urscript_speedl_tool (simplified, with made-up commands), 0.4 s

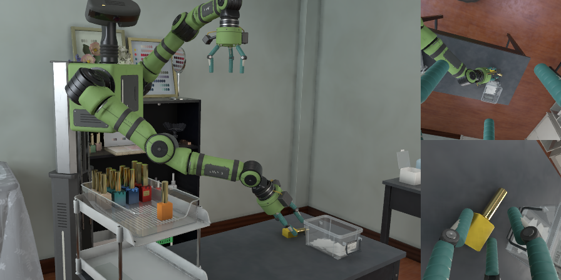R 273 487 1259, 63 76 16, 74 -65 20, 48. L 59 18 1416, 0 100 0, 21 0 98, 102. Camera 520, 0 17 99, 100 -2 0

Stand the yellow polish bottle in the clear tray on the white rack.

right: speedl(in_tool([0.001, -0.002, 0.001, 0.00, 0.00, 0.00]), a=5)
right: rq_move(180)
left: speedl(in_tool([0.000, 0.000, 0.000, 0.00, 0.00, 0.00]), a=5)
left: rq_move(0)
